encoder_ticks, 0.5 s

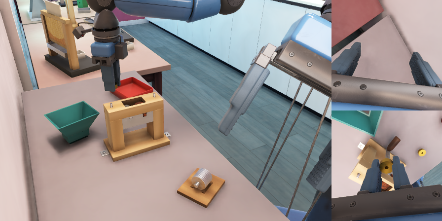R joints -3 29 70 0 -99 -148, 607 -185 167, 0 0 -100, -48 -88 0, 24. L joints 17 -2 135 0 -98 -137, 473 339 321, 56 18 -81, 75 -53 40, 94. Torso joints 830. Base. Camera 631 536 504, -20 -84 -51, -97 24 -1
2011,2380,2845,2051,917,363,24,2247,2026,3588,2049,938,489,94,830,0,0,2048

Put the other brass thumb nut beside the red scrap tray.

2109,2360,2748,2048,1035,509,14,2246,2026,3588,2048,938,489,94,830,0,0,2048
